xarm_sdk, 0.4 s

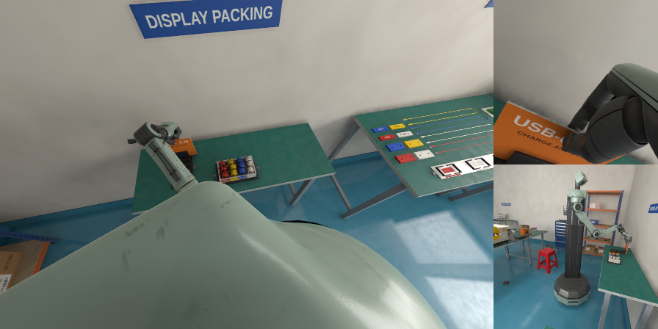R 62 727 929, 5 11 -99, 55 83 12, 0, tips 19 47 149, 22 66 151, 8 53 89, -13 48 80. Base. Head 56 59. Camera 68 57 1597, 29 43 -85, 83 -56 0
arm.set_servo_cartesian([62.1, 726.9, 928.7, 173.3, -0.8, 146.7])
arm.set_gripper_position(0)
arm.move_thumb(19.5, 47.3, 149.2)
arm.move_index(21.8, 66.1, 150.9)
arm.move_middle(8.3, 52.9, 89.1)
arm.move_ring(-13.3, 48.4, 80.2)
base.move(0.0, 0.0, 0.0)
head.move(55.7, 58.7)

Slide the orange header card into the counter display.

arm.set_servo_cartesian([62.0, 727.0, 943.6, 173.3, -0.8, 146.7])
arm.move_thumb(20.5, 59.9, 144.1)
arm.move_index(23.9, 54.3, 145.7)
arm.move_middle(8.3, 52.9, 85.1)
arm.move_ring(-13.3, 48.4, 75.2)
base.move(-0.1, 0.0, 0.0)
head.move(55.6, 58.7)
